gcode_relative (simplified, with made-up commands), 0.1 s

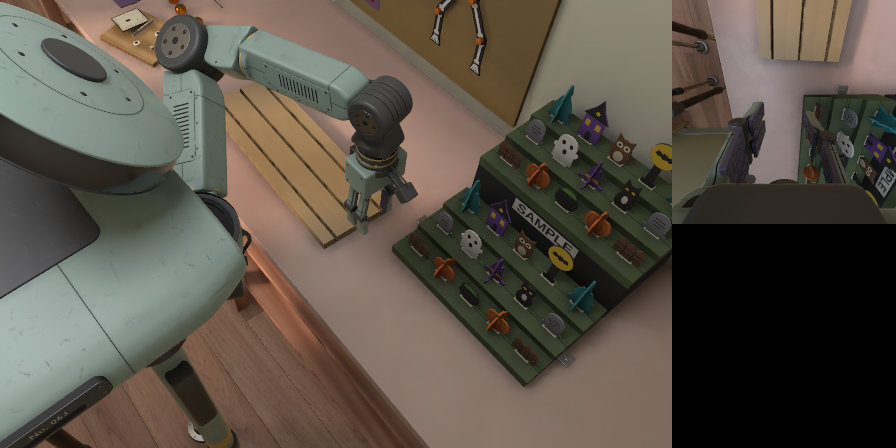R 514 -70 968, 1 0 -100, 100 -6 1, 50. Base. Camera 73 -475 1800, 37 42 -83, 75 -66 1

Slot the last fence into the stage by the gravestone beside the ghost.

G91 G1 X-3.8 Y1.2 Z0.4
